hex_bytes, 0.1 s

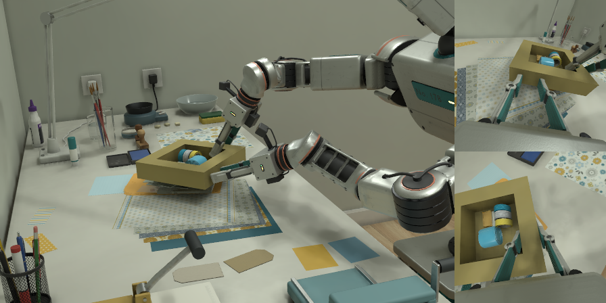R -51 512 1577, -46 84 27, 50 0 87, 40. L -42 522 1402, -82 34 46, 49 0 87, 40. Camera 605, -2 31 95, 100 6 0

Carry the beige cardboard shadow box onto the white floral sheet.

8148FE8127DE80983AFFF8138DF83E7B780380BB84
